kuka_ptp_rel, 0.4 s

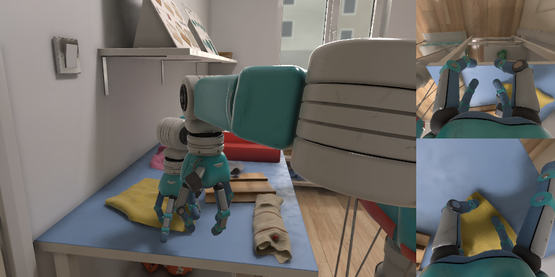R joints 96 5 -80 40 95 -80 56, 555 51 13, 0 7 -100, 100 -6 0, 34, tips 0 -24 123, 96 0 108, 0 24 123, -94 0 110. L joints 95 59 -77 105 -80 87 108, 467 197 110, 0 0 -100, 74 67 0, 44, tips 0 29 123, 29 0 123, 0 -29 123, -29 0 123. Torso joints 297. Base. Camera 405 646 371, 12 -96 -24, -99 -13 0

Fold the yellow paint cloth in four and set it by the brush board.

R: PTP_REL {A1 0.14, A2 -1.07, A3 0.37, A4 -0.62, A5 -0.25, A6 0.50, A7 0.50}
R: GRIP(38.9)
L: GRIP(44.3)
